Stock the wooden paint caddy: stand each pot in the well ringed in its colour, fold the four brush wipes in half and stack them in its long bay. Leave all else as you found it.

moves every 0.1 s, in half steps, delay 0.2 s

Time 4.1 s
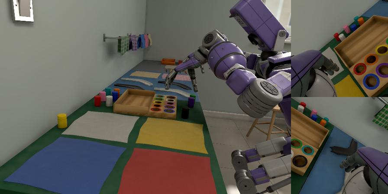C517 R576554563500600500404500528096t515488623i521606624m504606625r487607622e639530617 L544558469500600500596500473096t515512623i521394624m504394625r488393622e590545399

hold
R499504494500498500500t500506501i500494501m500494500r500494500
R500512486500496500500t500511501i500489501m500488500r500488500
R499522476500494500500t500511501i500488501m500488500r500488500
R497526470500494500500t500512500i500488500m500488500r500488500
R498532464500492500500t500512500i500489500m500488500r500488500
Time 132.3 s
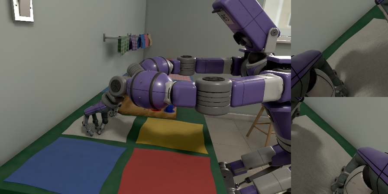C517 R468595474499600500400499495000t515539622i522545624m505544624r487547622e555541518 L461595430498600500594502466003t513463623i521454624m504436624r487448622e549541384

Rm498495497 L500500500t502495500m500505500
L500502500m500506500
Lt501494500m500501500
Rt504521491 Lt501493499
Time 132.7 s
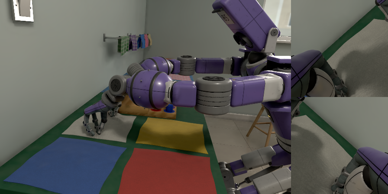C517 R468595474498600500400498495000t514539622i521545624m504544623r487547622e556541518 L461594430499600500594501466001t514461625i521451625m504439626r487453622e549540384

Rt504521491 Lt501493499
Lt502491497i499505498m500504499
R500498500 L498500500t503481492i498511495m501507497
R500494500 L498496500t505472486i498517492m501509496
R498488500500500498500 L500490500t505473486i498518492m500507497
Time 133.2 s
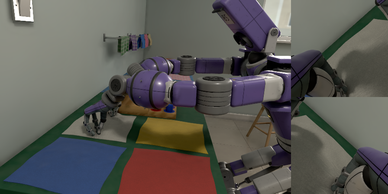C517 R468595474498600500400498495000t514540622i521545624m503543623r487547622e556541518 L461594430499600500594501466000t514459625i521450625m504440626r487453622e549540384

R498486500 L500486500m500505498
R500486500 L500488500500500498500
R500490502 L500490500t507478489
R500492502500500498500i498489494m501499498r500504500 L500490500i498510494r500497500
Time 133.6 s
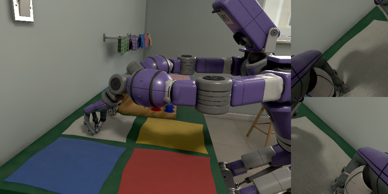C517 R468593474499600500400499495000t514540622i521545624m503543623r487547622e555540518 L461593430499600500594501466000t511451622i521455624m504444624r487453622e549540383

R500492500 L500492500
Rt504519492i498489494m501499498 Lt506481491i498509495
Rt503510496i500493497m501500500 L500498500t505490495i501505498m500504499
Rt501500500i500498499m500502501 Lt504498499i501500501m500501500
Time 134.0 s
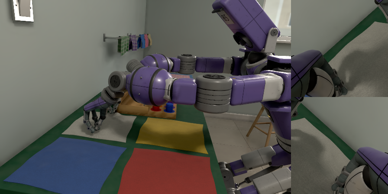C517 R468591474500600500400500495000t514541622i520547624m504545623r487550621e555539517 L461591430500600500594501466000t511450621i520455623m504443625r487451622e549539384

Rt500494501i499502500m500503501 Lt502504501i500497502m500500501
Ri500502500m500503501 Lr500499500
Rt500489502i501510503m499511503r499509503 Lt501513503i502491503m500492502r499490502
Rt500470504i501534505m499528505r499531505 Lt500536505i503467505m500477504r499471504
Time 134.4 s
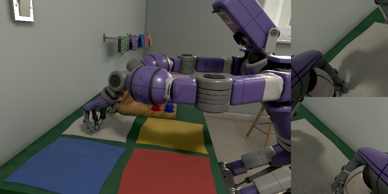C517 R468590474500600500400500495000t514539622i522548625m504548624r487551622e555539517 L461591430500600500594501466000t512451622i522453625m504442625r487450622e549539384

R498500500500502500500t501459501i500550500m500546502r499544502 L500500500500498500500t498555501i504451502m500457501r499456502
Rt501462498m501544498r501542497 Lt502548497i500453497r501458498
R498500500500502500500i498524494 L500500500500498500500t503528495i498471494
R500500502500502500500m500513497r501512497 Li497485496m500490497r501487496
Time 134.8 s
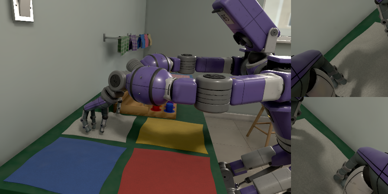C517 R468590475500600500400500495054t514510626i523582629m503577629r486580627e555539517 L461591430500600500594501466050t511485627i525423630m504418630r486421626e549539384

R500500500i499507498 L500500500498498500500
R500498500500502500500 Lt501501500
R498498500 L498500502500498500500i499499499r500499500
R498500502500502500500 Lt501499501
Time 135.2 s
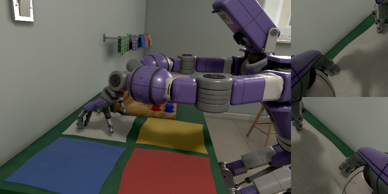C517 R468590475500600500400500496096t515488623i521602625m504606625r487606622e555539517 L461591430500600500595500468096t514513622i523395625m504394626r487394622e549539384

R498500500500502500500 L500500500500498500500
Li499499500
R500500500500502500500 L500498500500498500500
R500500500
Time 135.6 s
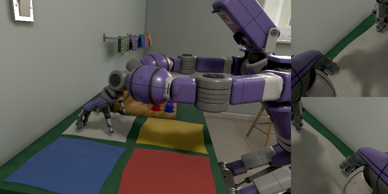C517 R467590475500600500400500498096t515488623i521605624m504606625r487606622e555539516 L461591430500600500595500469096t515513623i522395624m504393626r487393622e549539384

R500500500500502500500 L500500500500498500500
L500500500
R498500500 L500500500500498500500
R498500500500502500500
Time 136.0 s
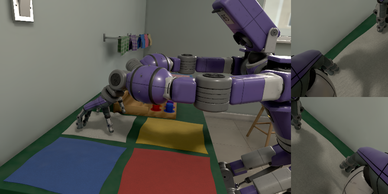C517 R467590475500600500400500499096t515488623i521605624m504606625r487606622e555539516 L461590430500600500595500470096t515512623i521394624m504393625r487393622e549539384

L500500500500498500500
R500500500500502500500
L500500500500498500500
R498498500500502500500
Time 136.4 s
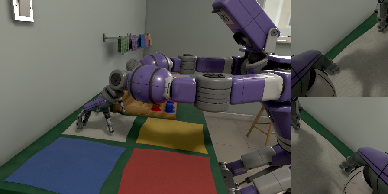C517 R467590475500600500400500500096t515488623i521605624m504606625r487606622e555539515 L461590430500600500596500471096t515512623i521394624m504393625r487393622e549539384

hold
R498500500500502500500 L500500500500498500500
hold
R500504500 L500504500
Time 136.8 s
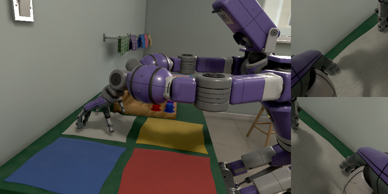C517 R467590474500600500400500501096t515488623i521605624m504606625r487606622e555538514 L461590430500600500596500472096t515512623i521394624m504393625r487393622e549538384

R500506500 L500506500
R500510500 L500508500
R500510502500500502500 L500510500
R500510500 L500510500
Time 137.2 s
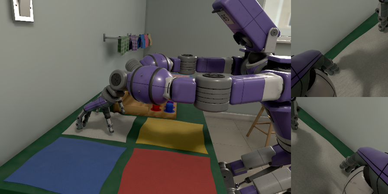C517 R467591475500600500400500502096t515488623i521605624m504606625r487606622e555539514 L461591430500600500596500473096t515512623i521394624m504393625r487393622e549539384

R500510500 L500510500
R500510500 L500508500500500502500
R500508500 L500508500
R500506500 L500508500
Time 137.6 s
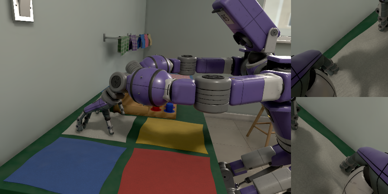C517 R467593475499600500400499502096t515488623i521605624m504606625r487606622e555540515 L461593430500600500596500473096t515512623i521394624m504393625r487393622e549540384

R500506500 L500508500
R500506500 L500506500
L500504500
R500502500 Lm501500500
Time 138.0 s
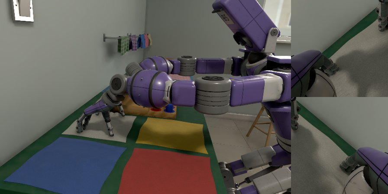C517 R467594475499600500400499502096t515488623i521605624m504606625r487606622e555541515 L461594430499600500596501473096t515512623i521394624m504393625r487393622e549540384

Rm501500500
hold
Rt500501501i500498501m501498500r500499499 Lt500499501i500502501m500502500r500502500
R500502500500500500500t500507501i500493501m500492500r500493499 Lt500493501i500507501m500507500r500508500
Rt500512501i500488501m500488500r500489500 Lt500488501i500511501m500512500r500512500
Rt500514501i500488500m500487500r500488500 Lt500486501i500510500m500513500r500512500
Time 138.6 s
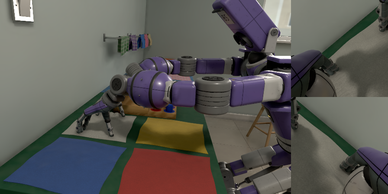C517 R467595475499600500400499502096t515488623i521605625m504606625r487606622e555541515 L461595430498600500596501473096t515512623i521394624m504394625r487393622e549541384

Ri500496500m500488500r500495500 Li500508499m500512500r500505500
Ri500496500m500494501r500495500 Li500503500m500506501r500505500
Ri500498500m500495501 Li500503500m500505500
Rt501507501i500492500m500496500r500493500 Lt501494501i500508500m500504500r500507500
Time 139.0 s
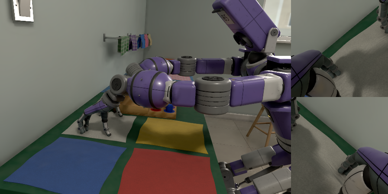C517 R467594475499600500400499502080t514498625i521591626m504594625r487593622e555541515 L461594430499600500596501473080t514502625i521408625m504406625r487407622e549541384

Rt501526500i500481499m500488499r500491500 Lt501475500i500520499m500512499r500509500
Rt502536497i500477497m500485498r500492500 Lt502464497i500524497m500515498r500508500
Rt502530497i500485498m500490499r500494500 Lt502468497i500516498m500511499r500506500
Rt500486499i500517501m500510501r500507500 Lt501512499i500483501m500491501r500493500
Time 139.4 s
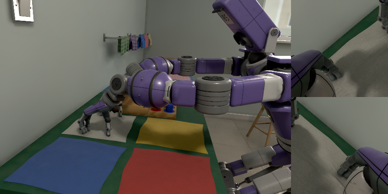C517 R467594475499600500400499502064t515504626i521582626m504586625r487586622e555541515 L461594430499600500596501473066t514497625i521418626m504414625r487414622e549540384

Rt499472499 Lt500527500i500476502
Rt499468499 Lt500532499
Rt499475497 Lt500526497
Rt500484497 Lt500518497i501500500
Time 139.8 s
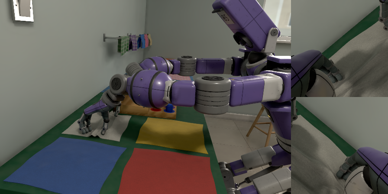C517 R467594475499600500400499502054t516516625i521584626m504586625r487588622e555541515 L461594430499600500596501473053t515483625i521415626m504414625r487412622e549540384

R498500500t500501500 L498500500t500506499i500502500m500499500
Rt500510502 Lt500492502
Rt500511502 Lt500489502i500501500
Rt500507501 Lt500491502
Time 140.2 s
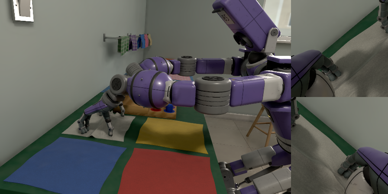C517 R467594475499600500400499502081t515493622i521589626m504589625r487590622e555541515 L461594430499600500596501473083t515508622i521410626m504411625r487410622e549541384

R500500500 Lt500495501m500499501
Rt500502500m500501500 L500500500t500496500
Rt500503500i500499500m500498500r500498500
R500500500500500498500t500508500i500493500m500492500r500492500 L498500500t500497500
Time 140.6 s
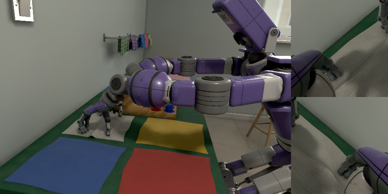C517 R467594475499600500400499502071t515503624i521589626m504589625r487590622e555541515 L461594430499600500596501473072t515498625i521411626m504411625r487410622e549540384

Rt500513500i500489500m500488500r500488500 L496500502500500498500t500500499
Rt500512500i500489500m500488500r500488500 Lt500501500
Rt500505500i500498500m500498500r500495500 Lm500500499
Rt502521496i500489498m500494498r500496500
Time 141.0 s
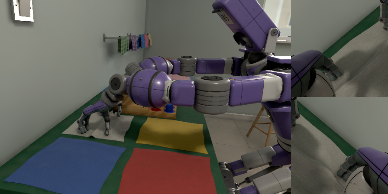C517 R467594475500600500400500502053t515513624i521581626m504580625r487580622e555541514 L460594430500600500596500473069t515495624i521411626m504411626r487410622e548540385

Rt503536489i500480495m500489497r500496500
Rt504538487i500477494m500486497r500495500
Rt502522492i500485496m500489498r500492500
Rt500504500i500493499m500493499r500491500
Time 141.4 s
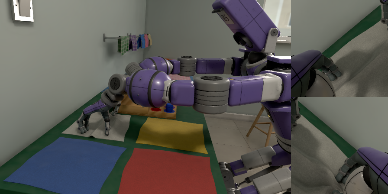C517 R467594475500600500400500502010t517542618i521563622m504570623r487574622e555541514 L460594430500600500596500473070t515496624i521411626m504411625r487410622e548540385

Rt499497503i499495500m500497501r500491500
Rt499494504i499496501m500499502r500493500
Rt498492504i500498501r500495500
Rt499492503m500499501r500496500
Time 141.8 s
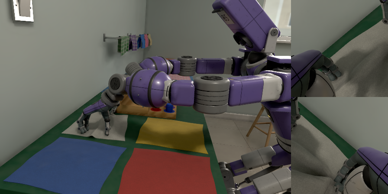C517 R467594475500600500400500502000t517547618i521561623m504562623r487563622e555541514 L460594430500600500596500473070t515496624i521411626m504411625r487410622e548540385

Rt499493503r500496500
Rt499494503i500501501
Rm500500501
Rr500499500
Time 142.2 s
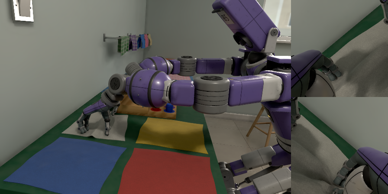C517 R467594475500600500400500502008t516538622i521559624m504561624r487558622e555541514 L460594430500600500596500473070t515496624i521411626m504411625r487410622e548540385

Rm500499500r500498500
Ri500499500m500498500
Rt500499500
hold
Rr500499500
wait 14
Rt500496501i500504501m500504501r500504501
Rt500484502i500515502m500516502r500515502
Rt500473501i500526501m500527501r500527501
